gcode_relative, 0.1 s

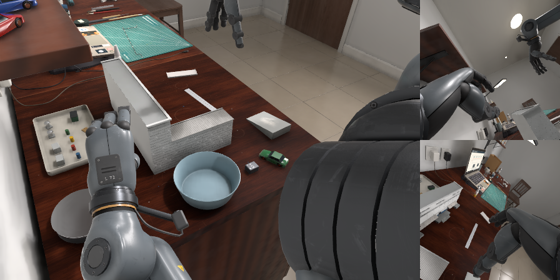R 605 -31 262, 0 0 -100, 100 0 0, 96, tips 17 -13 122, 29 106 124, 6 107 125, -18 107 121. L 447 282 208, 89 -33 -30, -31 4 -95, 22, tips 17 -20 124, 26 -72 125, 6 -44 75, -13 -40 67. Camera 24 370 540, 64 -40 -66, -52 -85 2

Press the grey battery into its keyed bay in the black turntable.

T2 G91 G1 X11.2 Y-14.6 Z6.6 A-5.4 B2.2 C0.4 S21.4
